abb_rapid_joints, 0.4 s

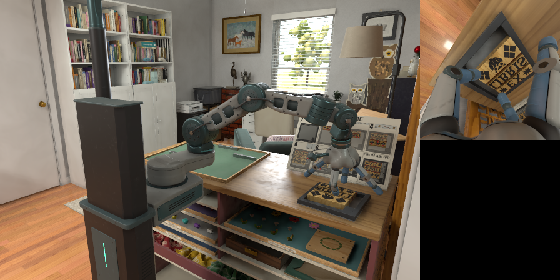R joints 13 72 50 57 -35 66 -47, 368 -534 83, 24 -3 -97, 97 -8 24, 58, tips 0 -38 157, 120 0 142, 0 38 158, -120 0 142. Torso joints 594. Base. Camera -655 -725 500, 78 57 -26, 59 -81 -1
MoveAbsJ [12.9,72.5,50.3,57.3,-35.3,65.6,-47.3], vmax, fine, tool0;
g_MoveTo 57.6;
Set_thumb [0.0,-38.4,157.3];
Set_index [119.7,0.0,141.7];
Set_middle [0.0,38.2,157.8];
Set_ring [-119.9,0.0,141.8];
Set_torso [593.7];
Set_base [0.0,0.0,0.0];

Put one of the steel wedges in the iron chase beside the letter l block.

MoveAbsJ [-5.6,84.7,42.0,69.2,-29.4,61.6,-47.4], vmax, fine, tool0;
g_MoveTo 141.4;
Set_thumb [0.0,-80.6,157.8];
Set_index [123.7,0.0,138.8];
Set_middle [0.0,81.7,157.3];
Set_ring [-124.3,0.0,138.7];
